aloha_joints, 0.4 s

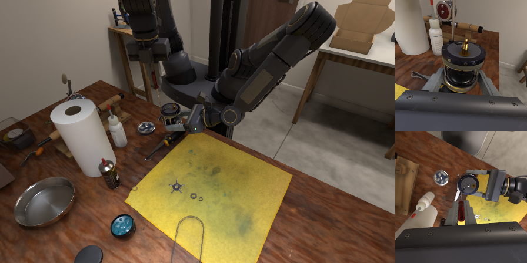R joints -52 39 -19 67 -1 86 8, 441 68 243, -2 6 -100, -47 88 6, 11. L joints 42 34 27 125 65 41 28, 412 99 72, 30 -89 -34, -95 -32 0, 69. Torso joints 528. Base. Camera 863 514 594, -60 -41 -69, -56 83 0
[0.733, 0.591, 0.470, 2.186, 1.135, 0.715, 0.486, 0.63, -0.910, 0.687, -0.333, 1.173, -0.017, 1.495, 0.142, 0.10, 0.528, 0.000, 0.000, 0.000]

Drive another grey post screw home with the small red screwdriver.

[0.737, 0.592, 0.472, 2.186, 1.137, 0.721, 0.480, 0.54, -1.023, 0.725, -0.544, 1.172, 0.116, 1.497, 0.938, 0.00, 0.528, 0.000, 0.000, 0.000]
